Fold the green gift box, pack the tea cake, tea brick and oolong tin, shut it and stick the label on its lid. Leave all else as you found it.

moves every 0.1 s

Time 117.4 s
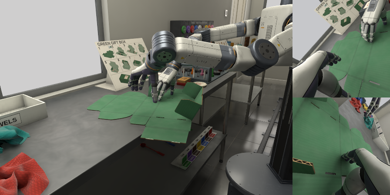C519 R522585494488599507436498424096t515487622i521606624m504607625r487606622l472602603e584520578 L499561433493599512550514414096t515512623i521395624m504393625r488393622l472395602e589529420

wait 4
Rm501500500
Li499500500m500509500r500503500
Li497500500m500530494r500525500l501510505
Li495500500m501552474r501555484l504540505
Lm502550454r502558459l507562483
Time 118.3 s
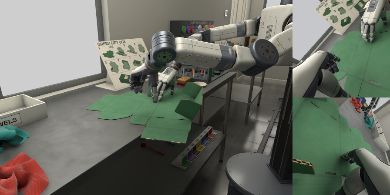C519 R522585494488599507436498424096t515487622i521606624m504607625r487606622l472603603e584520578 L499561433493599512550514414080t515512623i517394624m504439608r488438613l475425609e589529420

Li497500500m503528458r502536448l505550458
Ll503523457
Ll500503478
Lr500500495l501500493
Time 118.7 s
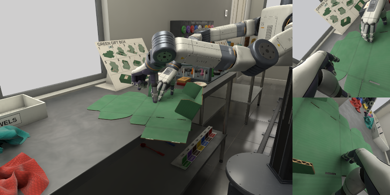C519 R522585494488599507436498424096t515487622i521606624m504607625r487606622l472603603e584520578 L499561433493599512550514414072t515512623i515394624m507456575r490460567l478462563e589529420

Rt503505501 Lr500500498
Rm501499501 Lt500497501i500503501l500499496
L494505497499498501500t500488502i500511502
Ri499500500 L490508494497496504500t500489501i500512501l500499498
L488511492496494505500t500489500i500510500
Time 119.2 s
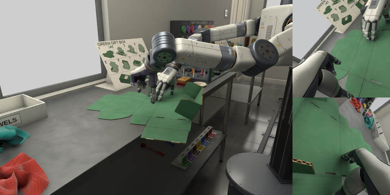C519 R522585494488599507436498424096t515488622i521606624m504607625r487606622l472603603e584520578 L497563432490599510552514415057t515502625i515405627m507456575r490460566l478461560e589530420

L488511491496493505500t500492496i500505498
L488511492496493505500t500490490i500508488
L488512492496493505500t501488483i501511482
Ri501500500 L488511492496494506500t501490486i501510485
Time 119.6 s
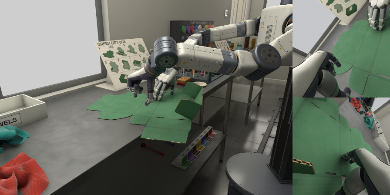C519 R522585494488599507436498424096t515487622i520606624m504607625r487606622l472603603e584520578 L493566429482598503559513420036t516488615i515419615m507456575r490460566l478461560e591533419

L487512492496494506500t499498498i499500501
Rm500498501 L487512492496494505500t500494498i500505500m500500498r500499498l500500498
L487512492496493505500t500498498i500501498m499500500r500499500l501500500
L488514492496493505500t500495498i501506496m500500499r500500499l501500499
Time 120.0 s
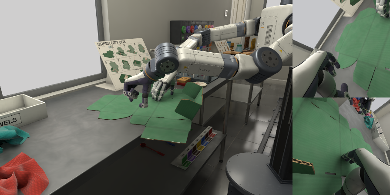C519 R522585494488599507436498424096t515487622i521605624m504607625r487606622l472603603e584520578 L488570425475597495565513425026t516481608i516425610m506456574r490460565l479461559e592536419

L488516492496493505500t501491498i502509496m500500497r500500497l501499498
L489519493496495505500t500500499i500500499m500500501r500500501l500500501
L491524494497496504500m500500502
L494526496498497502500m500500502r500500502
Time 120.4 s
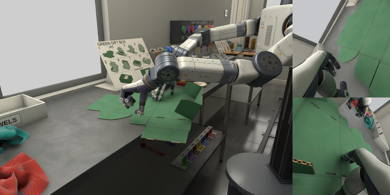C519 R522585494488599507436498423096t515487622i521605624m504607625r487606622l472603603e584520578 L484577422469594488569514429023t516479607i516427608m506456574r490460566l479461559e593539420

Rm501498501 L497527498i500498500
Ri500501499 L498528500
L499529502
Ri500502499 L499522503
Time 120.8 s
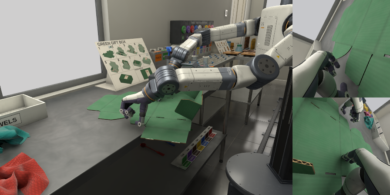C519 R522585494488599507436498424096t515487622i521604625m504607625r487606622l472603603e584520578 L484587422469594487570514430026t516481607i516425608m506456574r490460566l479461560e593542423

L499511502
L500507504
Ri501504498 L500506506t502501501
L500506507
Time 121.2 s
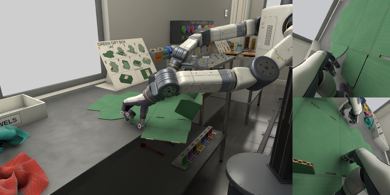C519 R522585494488599507436498424096t515487622i521604625m504607625r487606622l472603603e584520578 L484589424469594487570514430025t514480606i516425608m506456574r490460566l479461560e594543423

Rt504505501i501505498 L500506507t504502501
L500506506
L500506504t504502501
Rm501497501 L500504503t505501501
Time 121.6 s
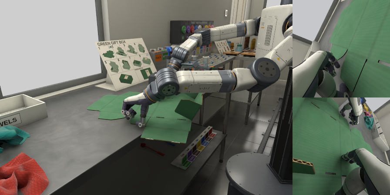C519 R522585494488599507436498423096t515487622i521605624m504607625r487606622l472603603e584520578 L485589426469594487570514430026t514482606i516425608m506456574r490460566l479461560e595544423

Ri500505498 L500500503501501500500
L500497503501502500500t507501500
L500494503501503500500
Ri500501500 L500490505501503500500t507499499e500495495
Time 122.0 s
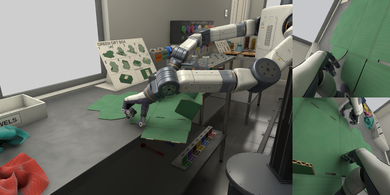C519 R522585494488599507436498423096t515487622i521607624m504606625r487606622l472603603e584520578 L485587426468594488568514428028t515483608i516425608m506456574r490460566l479461560e595544422

Ri500499500 L501488507500504499500
L502486510500505499500
L503484513501506499500t506498498
L504483517501507500500t507497498
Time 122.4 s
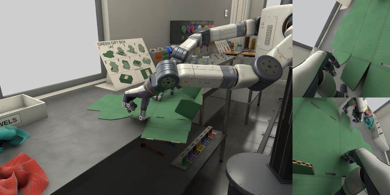C519 R522585494487599507436498423096t515487622i521606624m504606625r487606622l472603603e584520578 L486581428467594490563514424028t514483607i516425608m506456574r490460566l479461560e595542420

L505484521501508499500t508497498
L506487526501508499500
L506491529501509498500t509498499
Rm502498501 L507498531501509498500
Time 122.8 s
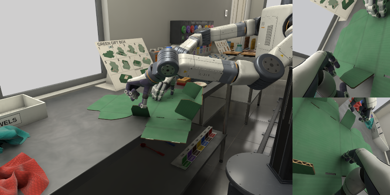C519 R522585494487599508436498424096t515488622i521606624m504607625r487606622l472603603e584520578 L489572435466594494554514417025t515480606i516425608m506456574r490460566l479461560e595540420

L507504532501510498500
L508512531501510498500t506502501
L508517528501510497500t504503501
L508522526501510497500t502505502
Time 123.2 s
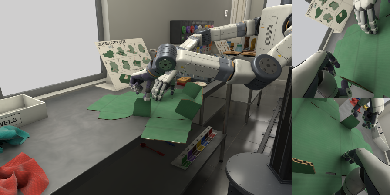C519 R522585494488599508436498424096t515488622i521606624m504607625r487606622l472603603e584520578 L492572448468595499543513410024t522479605i516425608m506456574r490460566l479461560e594542422

L506519526502510498500t501504502
L506517524501507499500t500502501
L505520521501503499500t499501501
L504524517t498501500
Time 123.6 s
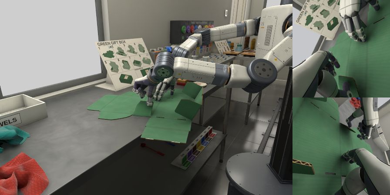C519 R522585494488599507436498424096t516488622i521606624m504606625r487606622l472603603e584520578 L495580458470595503534514407028t522483607i516425608m506456574r490460566l479461560e594546425

L502524513t497500500
L501507508t496500500
L499482503t496499500
L498466499
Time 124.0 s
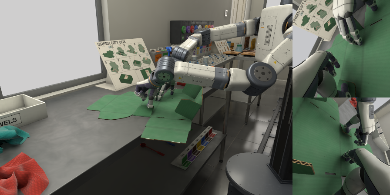C519 R522585494488599507436498424096t516488622i521606624m504606625r487606622l472603603e584520578 L496581462470595503534514407028t517483607i516425608m506456574r490460566l479461560e595548426

L498462499
L498462499t500499500
L498463499
L498475499
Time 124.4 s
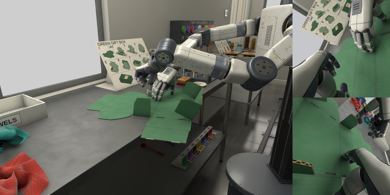C519 R522585494488599507436498424096t516488622i521606624m504606625r487606622l472603603e584520578 L496565462470595503534514407027t516482607i516425608m506456574r490460566l479461560e593543424

hold
Rm501497501
hold
hold
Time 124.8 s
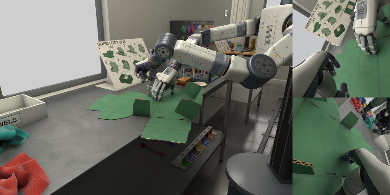C519 R522585494488599507436498424096t516488622i521606624m504606625r487606622l472603603e584520578 L496563461470595503534514407026t516482607i516425608m506456574r490460566l479461560e592541424

hold
hold
Rm500497501
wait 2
L508496485503499500500e510501484
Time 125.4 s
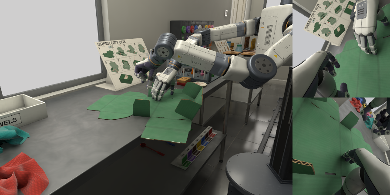C519 R522585494488599507436498423096t516488622i521606624m504606625r487606622l472603603e584520578 L497563461470595504534514407026t516482607i516425608m506456574r490460566l479461560e592541424

L517492469506497500500
L524494456509496500500
L527501453510496499500
L528505453511495499500
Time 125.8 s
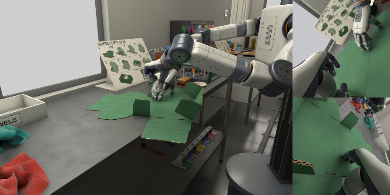C519 R522585494488599507436498423096t515487622i521606624m504606625r487606622l472603603e584520578 L507560445470594514539525412026t516482607i516425608m506456574r490460566l479461560e603544412

L528506453511495499500
L528506452510495500500
L527505452510495500500
Rm501498501 L527507453510495500500
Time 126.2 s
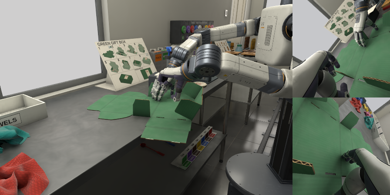C519 R522585494488599507436498423096t515488622i521606624m504606625r487606622l472603603e584520578 L519562426467591525545538420026t516482607i516425608m506456574r490460566l479461560e619548401

L526510454511496499500
L524521457511496499500
L520532461511495499500
L517541466510495499500
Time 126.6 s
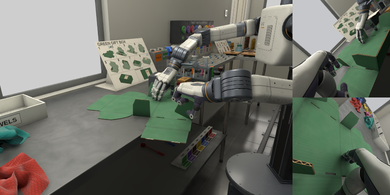C519 R522585494488599507436498423096t515488622i521606624m504606625r487606622l472603603e584520578 L530570410466586537550550429026t516482607i516425608m506456574r490460566l479461560e630551397

L512545472509495500500
Rm502498501 L505550481507497500500
L497550490504498499500e490510512
L488534498502499499500e483503510
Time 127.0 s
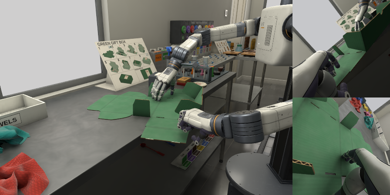C519 R522585494488599507436498424096t516488622i521606624m504606625r487606622l472603603e584520578 L531589403464583543553556437026t516482607i516425608m506456574r490460566l479461560e631557401

L483514502
L480502504
L481501505
L487497503499501499500
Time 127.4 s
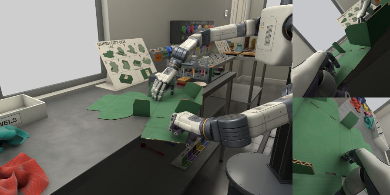C519 R522585494488599507436498424096t516488622i521606624m504606625r487606622l472603603e584520578 L525590405464583543553556437026t516482607i516425608m506456574r490460566l479461560e623555404

L494491501498502498500
L499483501496506497500
Rm501498501 L500478504494510496500
L501472508493514496500
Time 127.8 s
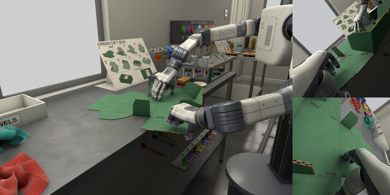C519 R522585494488599507436498424096t516488622i521606624m504606625r487606622l472603603e584520578 L525582406472587541549550428027t516482607i516425608m506456574r490460566l479461560e619551403

L502468512492516495500t500500499
L503465519492517495500t500499499
L505465526491517495500
L507468532491517496500
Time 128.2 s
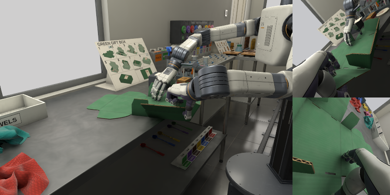C519 R521585494488599508435498424096t517488622i521606624m503606625r487606622l472603603e584520578 L528568415486593535533537413027t515482607i516425608m506456574r490460566l479461560e614544402

Rt502505501 L507472537491516496500
L507479540492513497500e493494502
L507486541493511497500
L506493535495507497500t501498498
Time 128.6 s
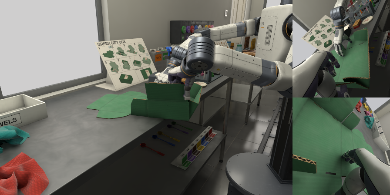C519 R522585494488599508435499424096t516488622i521606624m503607626r487606622l472603603e584520578 L532560430494597525518526405028t515483607i516425608m506456574r490460566l479461559e612542402

L505496527497504498500t502497498
L507493503
L511487480501501498500t503497497
L517485468t503497497
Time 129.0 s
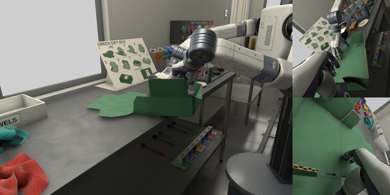C519 R522584494487599507436497423096t515488622i521606624m506606625r487606622l472603603e584520578 L536556429495597523515524404026t516482607i516425608m506456574r490460566l479461560e613541401

R500510502 L523486470501499499500t503497497l500501500
R500494502 L527486477499495499500
R500474501m499499501 L529485487497492498500t499501501
R499457500t500500501m499500500 L524482499496488498500t498503502
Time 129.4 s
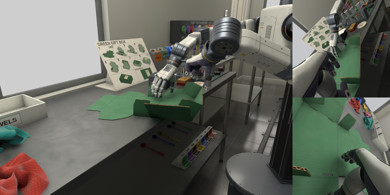C519 R522579494488599508436498424096t518492623i521606624m505605626r487606622l472603603e584518579 L547550421495598521523521405024t518479605i516425608m506456574r490460566l479461560e624538392

R500452500500499501500t498497500m499501499 L518481507495486499500
R497457502501495502500t497497500m499501499e498475504 L510488508497490499500
R492464503503491504500t498498500 Le507495495
R488475504504487506500t499498500
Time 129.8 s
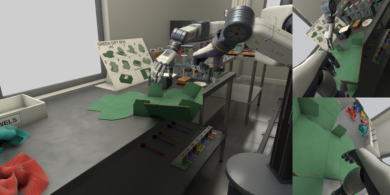C519 R520562495483598509443498418096t516488623i521606624m504606625r487606622l472603603e583508581 L550546423494598516534517407026t516481607i516425608m506456574r490460566l479461560e632536388

R488486504505485507500 L498501499500500500500
R487492506505484508500 L500500500
R487495506505484508500
R487497506505483508500
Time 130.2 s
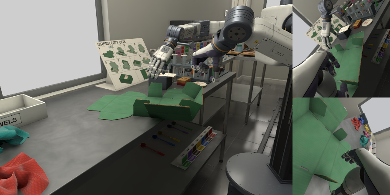C519 R514558497471595510463499407096t515487623i521606624m504606625r487606622l472603603e583507582 L550546423494598516534517407026t516481607i516425608m506456574r490460566l479461560e632535388

R488497505504484508500
R492499503503490505500
R497500502
hold
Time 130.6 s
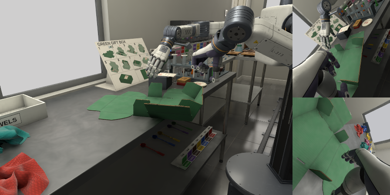C519 R511558498464593510474500403096t515487623i521606624m504606625r487606622l472603603e583509582 L550546423494598516534517407026t516481607i516425608m506456574r490460566l479461560e632535388

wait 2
R500500500
R501499500 L501499500
R502498500
L501499501
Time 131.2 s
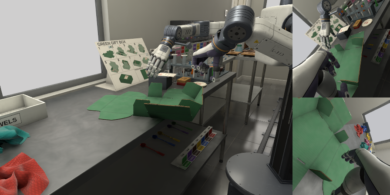C519 R512557498464593510474500403096t515487623i521606624m504606625r487606622l472603603e583508582 L551546423494598516534517407026t516481607i516425608m506456574r490460566l479461560e632535388

hold
L500500500
hold
hold
Re499490500
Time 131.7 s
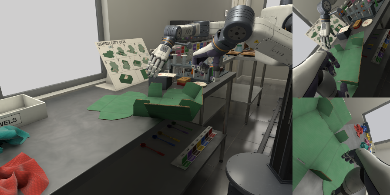C519 R512557498464593510474500403096t515487623i521606624m504606625r487606622l472603603e583508582 L551545423494598516534517407026t516481607i516425608m506456574r490460566l479461560e632535387

Re500481499 Le500500500
Re500477497
Re501476496
Re501479495
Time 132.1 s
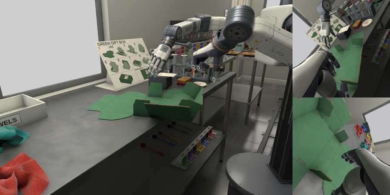C519 R512557498464593510474500403096t515487623i521606624m504606625r487606622l472603603e583500581 L551545423494598516534517407026t516481607i516425608m506456574r490460566l479461560e632535387

hold
Re501494499
hold
hold
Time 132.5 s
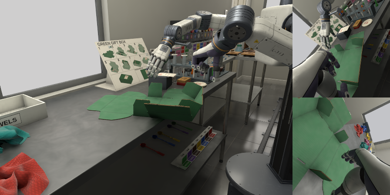C519 R512557498464593510474500403096t515487623i521606624m504606625r487606622l472603603e584496580 L551545423494598516534517407026t516481607i516425608m506456574r490460566l479461560e632535387

hold
Li500499500
Lt500507507i499490504m499498509r500500503
Lt501522513i500470506m498480530r499495523l501502509
Lt500538509i503455501m498443539r497464546l498486536
